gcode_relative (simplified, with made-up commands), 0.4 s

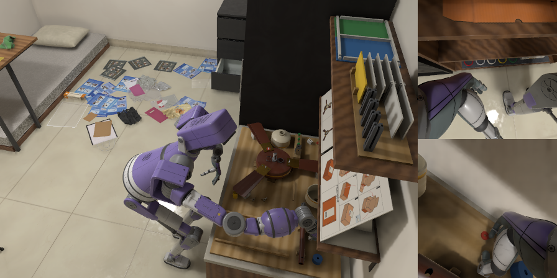R 770 -191 799, 0 0 -100, 100 0 0, 18, tips 17 24 106, 17 71 107, 6 44 74, -10 40 66. L 122 313 438, -59 -53 -61, -65 -12 75, 96, tips 15 12 123, 21 -106 124, 4 -106 125, -13 -107 122. Base. Camera 476 -1005 2181, -18 68 -71, 97 24 -1

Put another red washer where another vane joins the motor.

T1 G91 G1 X4.6 Y1.5 Z-2.3 A0.0 B0.0 C0.0 S18.6
